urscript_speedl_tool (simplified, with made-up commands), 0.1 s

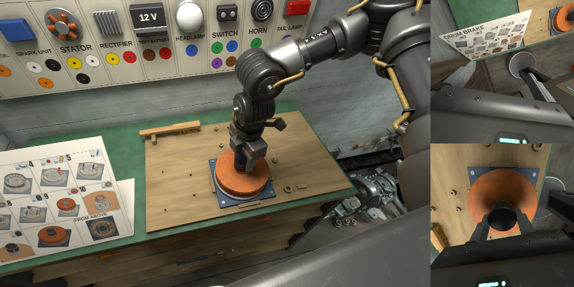R 84 512 359, 0 100 0, 45 0 -89, 53. L -426 136 123, 9 97 20, 96 -4 -26, 110. Base. Head -18 50. Camera 632, 0 77 64, 100 0 0

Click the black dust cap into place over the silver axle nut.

right: speedl(in_tool([0.003, -0.001, 0.003, 0.00, 0.00, 0.00]), a=5)
right: rq_move(154)
left: speedl(in_tool([0.000, 0.000, 0.000, 0.00, 0.00, 0.00]), a=5)
left: rq_move(0)
set_base([0.000, 0.000, 0.00])
set_head([0.00, 0.00])
